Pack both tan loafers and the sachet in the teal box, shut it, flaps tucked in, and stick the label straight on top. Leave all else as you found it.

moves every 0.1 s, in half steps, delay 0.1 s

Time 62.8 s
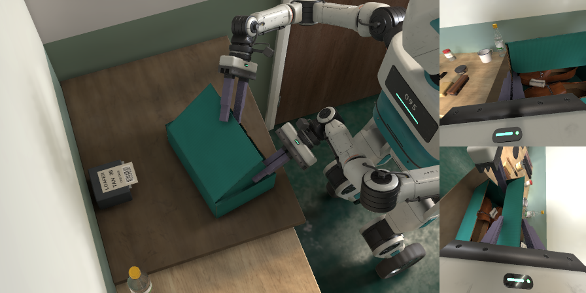C563 R509882461485549414445424467053e569884562 L524899425421540453449499586002e596840391

R494502499500502502485
hold
hold
hold
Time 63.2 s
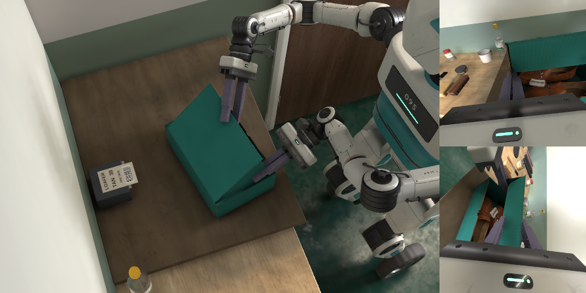C563 R508882460484549414445423467040e569884562 L524899425421540453448499586002e596840391

hold
hold
hold
hold
L500500502502502500522
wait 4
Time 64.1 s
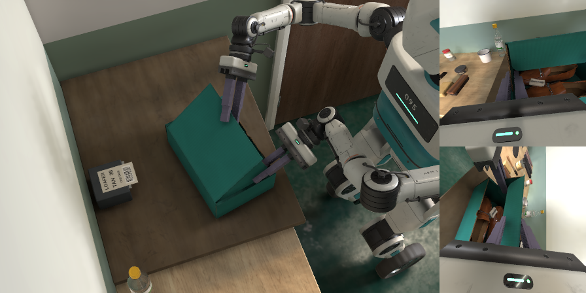C563 R508882460484549414445423467039e569884562 L525899425421540454449499586021e596840391

hold
hold
hold
L509496507
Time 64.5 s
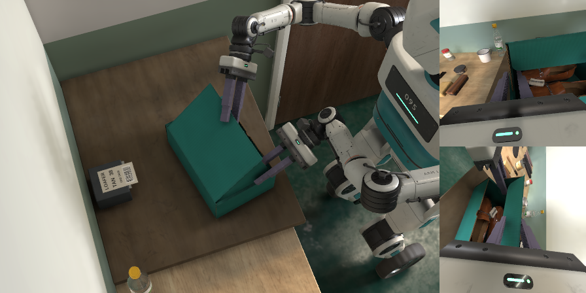C563 R508882460484549414445423467039e569884562 L525899425421541454449498586024e596840391

L528488516e498490512
L546480528e497468525
L559474534e498466527
R500508502498500502500 L561468536500500498500e500462526
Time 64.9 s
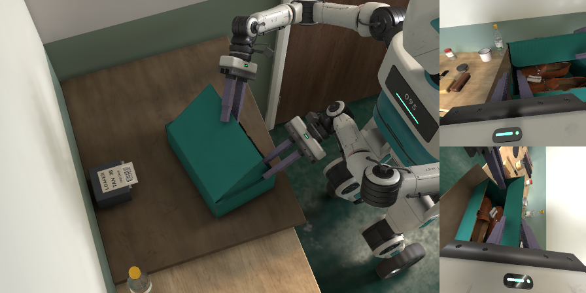C563 R508882460484549414445423467039e569884562 L532896430421540454449498586024e596836393

R503518506493500509500 L553460533501504496500e505446522
R507528507490500515500 L535452523503508494500e510448503
R509532507488502518500 L510446511503514494500
R509534507489502520500 L488448502505518491500
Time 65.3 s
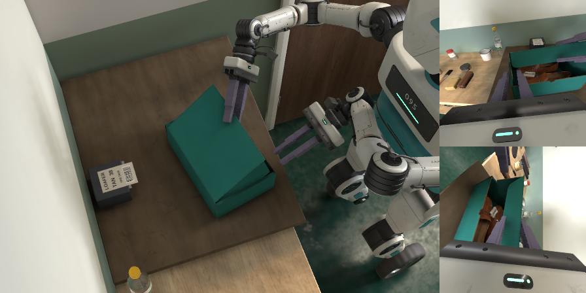C563 R510886461481542411452417471039e574888564 L542886436420544459454498589024e597826396

R507534507489500520500 L480454499507520489500
R507534505489500520500 L470466502506524487500
R505534505489502520500 L459484508506526487500
R505532503490500517500 L447502511506528487500
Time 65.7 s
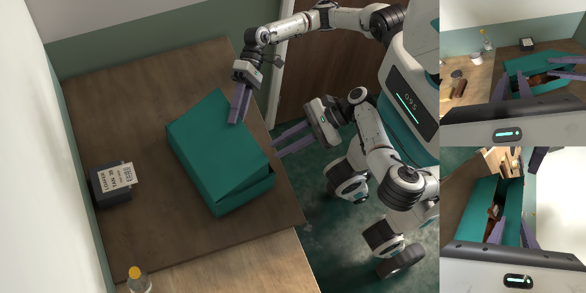C563 R512892463475531408465409479039e586896565 L537877436418552475469497595024e602819384

R503528504492500515500 L441516514506530487500
R500520502493500511500 L440524516508532487500
R498512500 L440528516508532485500
R498504500500502500500 L442530516506530485500
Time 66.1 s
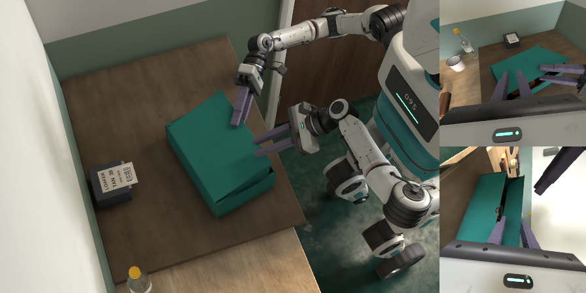C563 R513897464472523407474405485039e594902563 L524881440421561496491495599024e605822375

L446532517506528487500
L464538515507522491500
L487542512503512495500
L503534508
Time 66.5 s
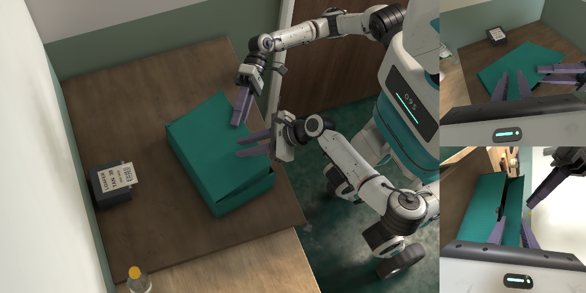C563 R513897464472523407474405484039e595902563 L515888443427568512508491599024e605828373

L505516503
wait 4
R498502500500500500510
hold
hold
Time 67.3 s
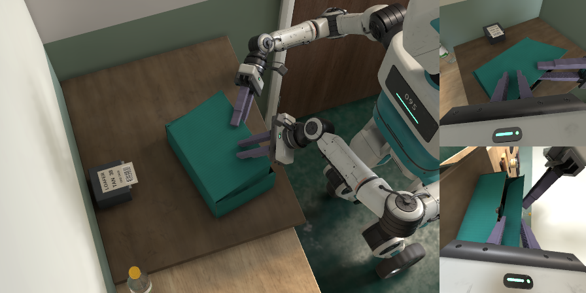C563 R513897464472523407474405484039e595902563 L516891443427568513509491599024e604830373

hold
hold
hold
R500498500
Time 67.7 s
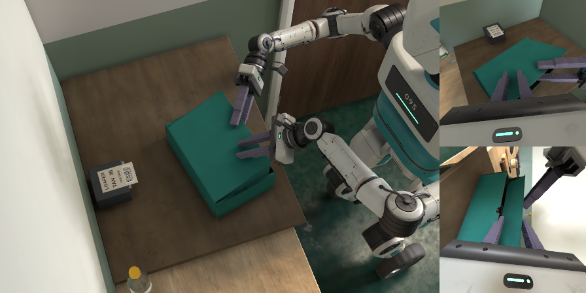C563 R514897464472523407474405484049e595902563 L516891443427568513509491599024e604830373

R514490510
R531480520
R542470527
R540466529e535492521 L500506502
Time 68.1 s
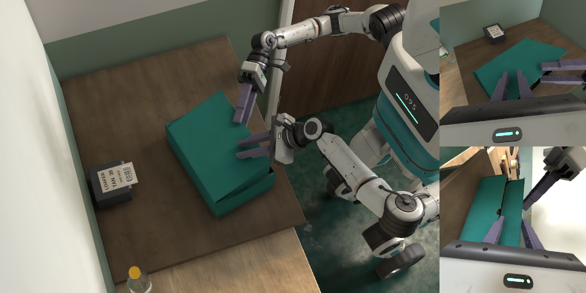C563 R517896466472523407473405484049e598902565 L515891443427568513508491599024e604830373

R519448536e513486520 L505520503
R491432540e485476520 L509536505
R469424541 L511544507
R461424538 L509548507
